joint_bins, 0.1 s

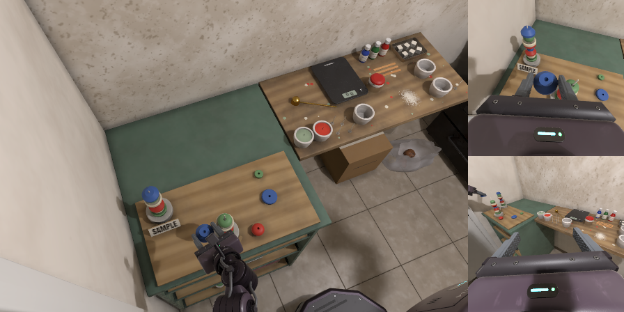R joints 57 127 -111 109 36 56 -102, 313 -479 1127, 79 58 -22, 60 -80 2, 110. L joints -20 49 25 122 -43 -41 -104, 521 410 1074, 80 12 -59, 15 -99 0, 50. Torso joints 827. Base. Camera 245 452 2033, 42 -20 -88, -42 -91 0

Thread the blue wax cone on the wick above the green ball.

128 128 128 128 128 128 128 255 129 129 129 130 125 128 131 94 128 128 128 128
